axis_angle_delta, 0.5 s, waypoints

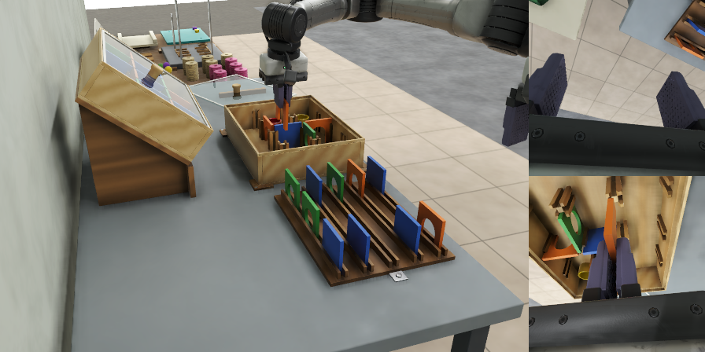R 409 -518 962, -3 -10 -99, 97 -26 0, 5. L 436 107 1082, 0 0 -100, 0 -100 0, 94. Base. Camera 1001 388 1330, -45 -76 -46, -85 52 -2

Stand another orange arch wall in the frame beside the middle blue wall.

right position: -0.7 -2.8 -1.3; rotation: -0.97 0.25 0.00 0.7; gripper: 0.0
left position: 0.0 0.0 0.0
base: 0.0 0.0 0.0
